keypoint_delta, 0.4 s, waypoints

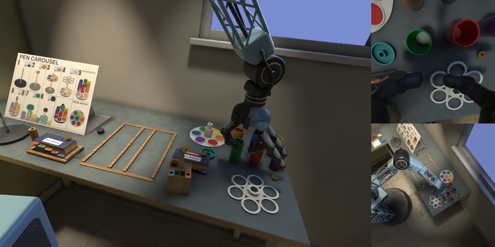R 231 372 531, 6 100 7, 88 -2 -48, 31, tips 0 -28 158, 30 125 157, 0 26 160, -30 124 157. Camera 1268, 4 48 88, 100 -9 0

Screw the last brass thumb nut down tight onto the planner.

R611511464505498502498499508t500500500i500500501m500500500r500500500
